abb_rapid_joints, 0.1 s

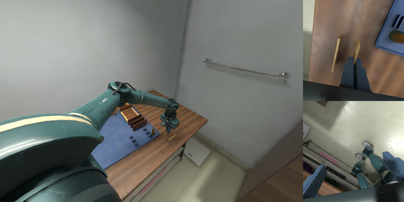R joints -19 130 35 113 -51 85 90, 370 -278 420, -1 -1 -100, -76 -65 1, 110. L joints 80 38 -109 68 -88 63 23, 543 287 58, 0 1 -100, 14 99 1, 3. Torso joints 457. Base. Head 40 34. Camera 98 57 623, 63 53 -56, 64 -77 0
T_ROB_R: MoveAbsJ [-18.8,130.0,35.5,113.2,-51.4,85.1,90.1], vmax, fine, tool0;
T_ROB_R: g_MoveTo 110.0;
T_ROB_L: MoveAbsJ [79.8,38.1,-109.2,67.8,-88.3,63.4,22.9], vmax, fine, tool0;
T_ROB_L: g_MoveTo 2.9;
Set_torso [456.7];
Set_base [0.0,0.0,0.0];
Set_head [40.0,34.0];

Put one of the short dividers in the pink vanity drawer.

T_ROB_R: MoveAbsJ [-18.8,130.0,35.4,113.3,-51.4,85.1,90.2], vmax, fine, tool0;
T_ROB_L: MoveAbsJ [85.3,46.7,-110.4,80.3,-89.1,66.2,37.1], vmax, fine, tool0;
T_ROB_L: g_MoveTo 0.2;
Set_base [-0.2,0.0,0.0];
